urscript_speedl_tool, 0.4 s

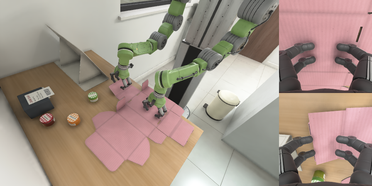R -63 586 632, -12 99 8, 76 14 -63, 49, tips 19 -34 132, 18 31 131, -18 31 131, -18 -33 131. L 152 618 452, -1 100 0, 77 0 -63, 46, tips 18 31 131, 18 -31 130, -18 -31 131, -18 31 131. Base. Camera 619, 8 72 69, 99 -11 0

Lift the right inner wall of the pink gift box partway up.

speedl(in_tool([0.001, 0.029, -0.037, 0.43, 0.02, 0.01]), a=5) # right
rq_move(187) # right
set_thumb([0.000, 0.007, -0.004]) # right
set_index([0.000, 0.000, 0.000]) # right
set_middle([0.000, 0.000, 0.000]) # right
set_ring([0.000, 0.003, 0.000]) # right
speedl(in_tool([0.000, 0.000, 0.000, 0.00, 0.00, 0.00]), a=5) # left
rq_move(154) # left
set_thumb([0.000, 0.000, 0.000]) # left
set_index([0.000, 0.000, 0.000]) # left
set_middle([0.000, 0.000, 0.000]) # left
set_ring([0.000, 0.000, 0.000]) # left
set_base([0.000, 0.000, 0.000])
